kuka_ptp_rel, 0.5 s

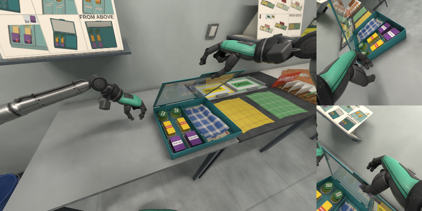R joints 47 50 -8 116 75 -66 1, 542 -189 332, 40 36 -84, 68 50 53, 51, tips 15 13 124, 23 79 125, 6 79 125, -10 41 66, -21 39 59. L joints 84 54 -79 105 97 -57 -25, 495 105 115, 0 0 -100, -33 94 0, 23, tips 15 -28 124, 24 -66 125, 6 -66 125, -10 -40 66, -21 -39 59. Torso joints 229. Base. Head 0 33. Camera 151 0 488, 75 0 -66, 0 -100 0

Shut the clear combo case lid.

R: PTP_REL {A1 -32.20, A2 -4.18, A3 24.13, A4 5.37, A5 22.03, A6 1.54, A7 -26.09}
R: GRIP(49.7)
L: PTP_REL {A1 -0.06, A2 -0.03, A3 -0.02, A4 -0.10, A5 0.03, A6 0.03, A7 -0.09}
